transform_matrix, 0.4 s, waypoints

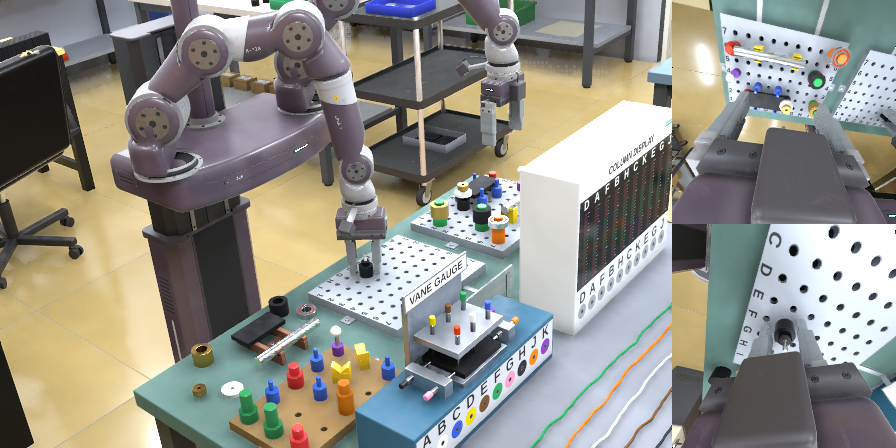R 319 51 42, 0 0 -100, 82 57 0, 37. L 403 424 215, 0 0 -100, 0 -100 0, 94. Base. Camera 1320 -1019 892, -63 63 -46, 74 67 -10
right matrix: -0.571 0.821 -0.003 0.319 0.821 0.571 0.002 0.051 0.003 -0.001 -1.000 0.042; gripper: 0.037
left matrix: 1.000 0.000 -0.002 0.403 0.000 -1.000 -0.002 0.424 -0.002 0.002 -1.000 0.215; gripper: 0.094
base: 0.000 0.000 0.000

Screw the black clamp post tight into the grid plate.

right matrix: -1.000 0.030 -0.005 0.319 0.030 1.000 -0.004 0.051 0.005 -0.004 -1.000 0.042
left matrix: 1.000 0.000 -0.001 0.404 0.000 -1.000 -0.001 0.423 -0.001 0.001 -1.000 0.216
